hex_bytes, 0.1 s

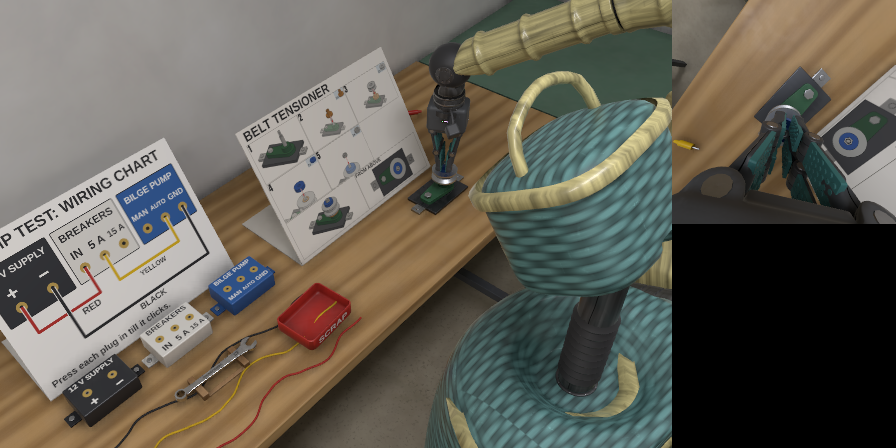R 185 934 1184, 0 100 0, -96 0 29, 8. Base. Camera 1874, -4 69 73, 100 6 0

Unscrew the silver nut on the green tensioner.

800800800800800800CB5800800800
